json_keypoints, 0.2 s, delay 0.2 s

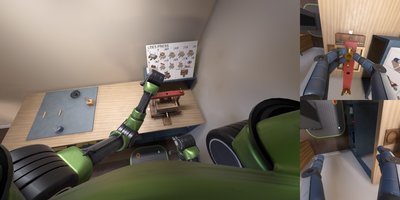R 130 -214 903, 25 0 -97, 97 0 25, 126, tips 0 -75 146, 12 74 147, -12 74 147. L 518 -94 1101, 0 0 -100, 100 0 0, 12, tips 0 15 145, 12 -15 146, -12 -14 146. Base. Head -9 60. Camera 97 -11 1726, 49 -7 -87, -15 -99 0
{"right": {"points": [99.9, -214.6, 1019.4, 58.8, -214.2, 885.1, 200.3, -213.9, 921.2], "thumb": [0.0, -74.9, 145.6], "index": [11.5, 73.7, 146.7], "middle": [-11.5, 73.7, 146.7]}, "left": {"points": [518.3, -93.3, 1221.0, 533.8, -93.7, 1100.9, 501.9, -93.7, 1101.0], "thumb": [0.0, 14.7, 145.0], "index": [11.5, -14.6, 146.1], "middle": [-11.5, -13.9, 146.0]}, "base": [0.0, 0.0, 0.000], "head": [-0.149, 1.049]}

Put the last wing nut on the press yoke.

{"right": {"thumb": [0.0, -74.8, 145.6], "index": [11.5, 73.6, 146.8], "middle": [-11.5, 73.6, 146.8]}, "left": {"points": [525.8, -93.4, 1211.4, 532.4, -94.1, 1091.2, 512.4, -94.0, 1091.7], "thumb": [0.0, 0.4, 139.5], "index": [11.5, -1.8, 141.1], "middle": [-11.5, -2.6, 141.6]}, "base": [0.0, -0.1, 0.000]}
